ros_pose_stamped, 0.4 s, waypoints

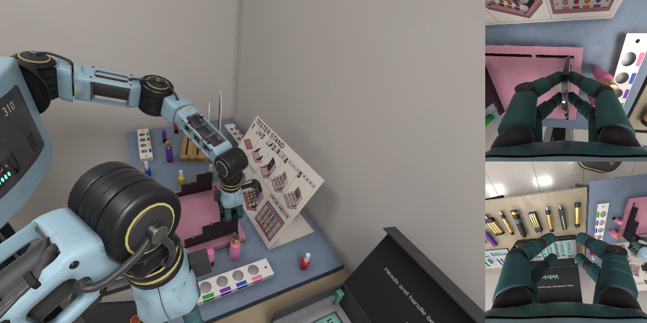R 453 -271 376, 15 3 -99, -20 98 0, 29, tips 19 -23 131, 19 23 131, -19 23 131, -19 -23 131. L 548 117 123, 2 7 -100, 30 -95 -6, 2, tips 19 8 130, 19 -9 130, -19 -9 130, -19 8 131. Base. Camera 491 -436 767, 12 78 -61, 99 -9 7
right_pose: {position: {x: 0.4530, y: -0.2715, z: 0.3756}, orientation: {x: -0.099, y: 0.992, z: 0.009, w: 0.075}}
right_gripper: {position: 0.0293}
right_thumb: {thumb_x: 0.0186, thumb_y: -0.0229, thumb_z: 0.1310}
right_index: {index_x: 0.0186, index_y: 0.0226, index_z: 0.1313}
right_middle: {middle_x: -0.0186, middle_y: 0.0226, middle_z: 0.1313}
right_ring: {ring_x: -0.0186, ring_y: -0.0226, ring_z: 0.1313}
left_pose: {position: {x: 0.5482, y: 0.1174, z: 0.1226}, orientation: {x: -0.988, y: -0.153, z: -0.017, w: 0.032}}
left_gripper: {position: 0.0016}
left_thumb: {thumb_x: 0.0186, thumb_y: 0.0083, thumb_z: 0.1304}
left_index: {index_x: 0.0186, index_y: -0.0095, index_z: 0.1301}
left_middle: {middle_x: -0.0186, middle_y: -0.0094, middle_z: 0.1297}
left_ring: {ring_x: -0.0186, ring_y: 0.0084, ring_z: 0.1311}
base: {forward: 0.0000, left: 0.0000, turn_left: 0.000}

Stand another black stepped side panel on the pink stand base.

right_pose: {position: {x: 0.4529, y: -0.2715, z: 0.3756}, orientation: {x: -0.099, y: 0.992, z: 0.009, w: 0.075}}
right_gripper: {position: 0.0291}
right_thumb: {thumb_x: 0.0186, thumb_y: -0.0224, thumb_z: 0.1311}
right_index: {index_x: 0.0186, index_y: 0.0229, index_z: 0.1314}
right_middle: {middle_x: -0.0186, middle_y: 0.0229, middle_z: 0.1314}
right_ring: {ring_x: -0.0186, ring_y: -0.0229, ring_z: 0.1314}
left_pose: {position: {x: 0.5390, y: 0.1117, z: 0.1199}, orientation: {x: -0.988, y: -0.150, z: -0.018, w: 0.034}}
left_gripper: {position: 0.0000}
left_thumb: {thumb_x: 0.0186, thumb_y: -0.0103, thumb_z: 0.1209}
left_index: {index_x: 0.0186, index_y: 0.0197, index_z: 0.1120}
left_middle: {middle_x: -0.0186, middle_y: 0.0199, middle_z: 0.1102}
left_ring: {ring_x: -0.0186, ring_y: -0.0221, ring_z: 0.1117}
base: {forward: 0.0000, left: 0.0001, turn_left: 0.000}
